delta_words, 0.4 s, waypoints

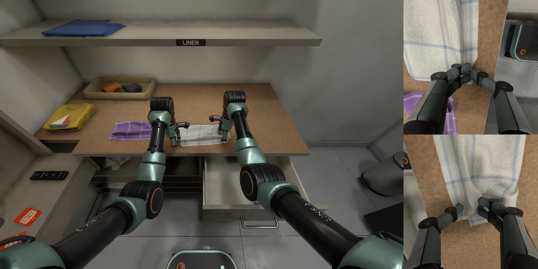R 104 583 513, -9 99 7, 1 -7 100, 26, tips 0 -22 146, 12 21 146, -12 20 146. L -124 582 470, 9 99 7, 1 7 -100, 0, tips 0 8 145, 12 -7 148, -12 -6 145. Base. Head 0 48. Camera 1402, 0 74 67, 100 0 0

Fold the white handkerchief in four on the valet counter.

R down 3 near 1 tipaway 0 close 6t500505500i500496500m500496500 L right 0t500474485i500523488m500517491 B500500500
